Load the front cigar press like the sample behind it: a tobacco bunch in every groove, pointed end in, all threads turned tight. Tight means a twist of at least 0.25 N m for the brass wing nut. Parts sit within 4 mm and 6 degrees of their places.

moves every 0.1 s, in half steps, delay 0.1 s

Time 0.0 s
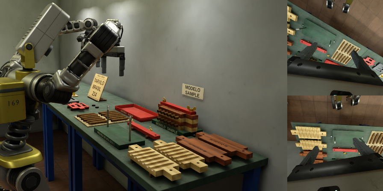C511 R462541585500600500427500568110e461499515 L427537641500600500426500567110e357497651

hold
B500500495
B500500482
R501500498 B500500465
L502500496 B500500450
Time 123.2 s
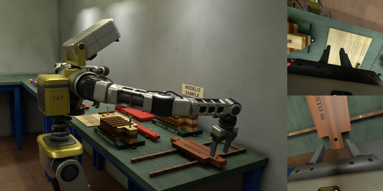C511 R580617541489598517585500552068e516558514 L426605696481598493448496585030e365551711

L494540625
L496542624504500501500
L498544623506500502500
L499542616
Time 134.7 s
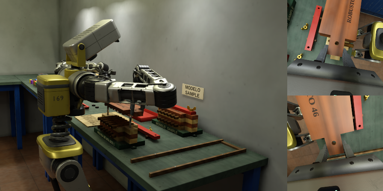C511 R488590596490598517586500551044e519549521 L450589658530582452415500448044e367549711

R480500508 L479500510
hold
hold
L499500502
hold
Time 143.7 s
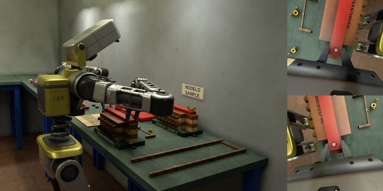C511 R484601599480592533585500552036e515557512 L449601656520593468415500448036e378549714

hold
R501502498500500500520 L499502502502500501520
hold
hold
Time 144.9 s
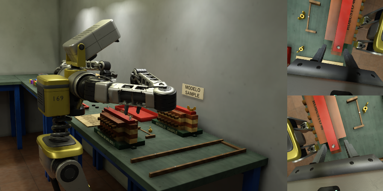C511 R486590607488595530593500537056e521551525 L454591662516595472412500452056e383544714

R532522605477556494500 L570550585519520511500e573502504
R542544605481552496500 L570566588523520509500e572510501
R548560599482548497500 L570576585523520509500e576514497
R553568595483544500500 L569580582521520508500e576516492
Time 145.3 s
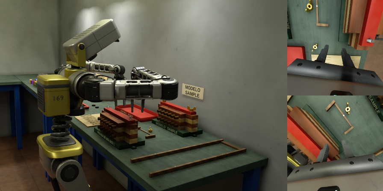C511 R494598629500599516600500498042e523550555 L469604681504599485406499466042e400546714

R555572592484540501500 L564578579521518505500
R555574589486538502500 L557572572519516504500
R552572583489536502500 L542556551516512501500
R549568573491532503500 L528536534512508501500
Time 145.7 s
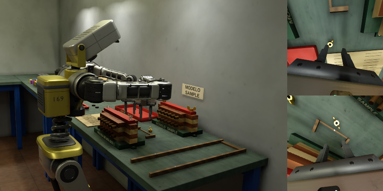C511 R507615651501600503594500466042e517556576 L482620696499600499402499478042e413550712

R536552554493522503500 L513516516
R523534533496514502500
R513516516
R505506503
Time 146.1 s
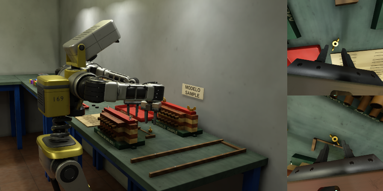C511 R512621657500600499590500457042e511560586 L483621698499600501402499479042e415551711

hold
hold
hold
R500510500 L500510500
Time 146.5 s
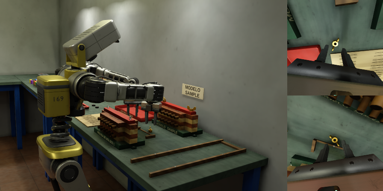C511 R512621657500600500590500457042e512560586 L483621698499600501402500479042e415551711

R500522500 L501522498
R500538500 L502540497
R500548500 L502548497
R500542500 L502540497
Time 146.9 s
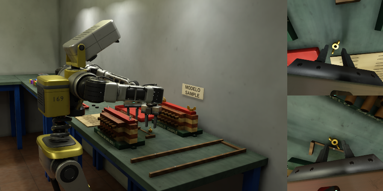C511 R512629657500600500591500458042e511564586 L484629697499600500402499479042e416554711

R500526500 L501526498
R500512500 L498514499
R500504500500500500473 L500504500500500500473
hold
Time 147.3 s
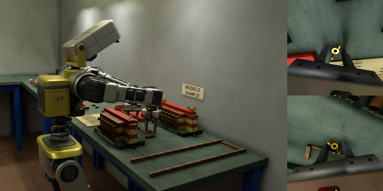C511 R512633657500600500591500457022e510566586 L484633697499600501402499479034e417556711

hold
hold
R500498500 L500496500
R500486500 L500484500
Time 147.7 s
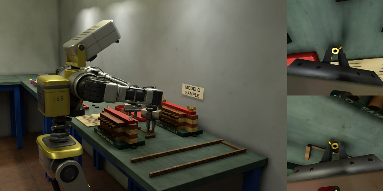C511 R512633657500600500591500458020e510566586 L484633697499600501402499479020e417556711

R500470497 L498468496
R493452483500496500500 L487446484500496500500
R484438464500494500500 L471428468500492500500
R472428442500490500500 L457418450500488500500e464456509
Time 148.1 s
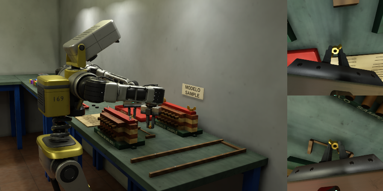C511 R509621652500600500592500461020e514561582 L479619692500600501403500475020e413551712

R465424424500486500500 L447414436500486500500
R461424417500484500500 L441416430499484502500
R458426413499482502500 L438420428499482502500
R458432410497482500500 L434426423499482502500
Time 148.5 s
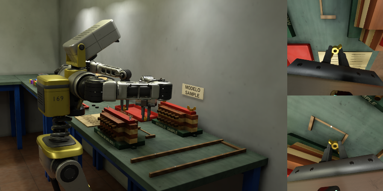C511 R501606636500600501596500471020e521553566 L468603678500600501406500465020e405542713

R456438406497482500500 L432434419499480502500
R453444404499482502500 L432450419499480502500e495466494
R452452401499482502500 L436466424499482502500
R455466403497482500500 L451482441499486502500
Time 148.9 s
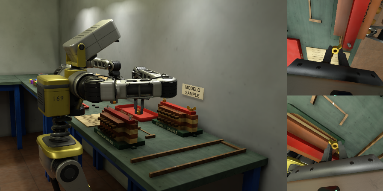C511 R491594615500600501599500484020e523547550 L453591661500600501412500452020e403536713

R458478413497482500500e501484440 L469494464499490502500
R469488437499486502500 L487500484
R481496460499492502500 L497500493
R491500482
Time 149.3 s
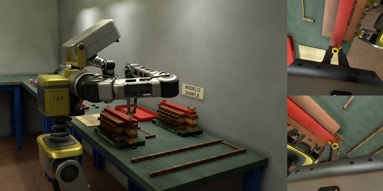C511 R484591600500600500600500494020e523545540 L449591656499600500415500448020e404534712

L500500500
hold
hold
hold
R500506500 L500506500
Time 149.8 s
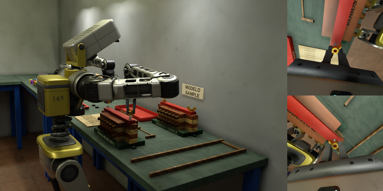C511 R484591599500600500600500495020e523545540 L449591656499600500415500448020e404534712

R500514500 L500514500
R500518500 L500518500
R500518500 L500518500
R500518500 L500518500
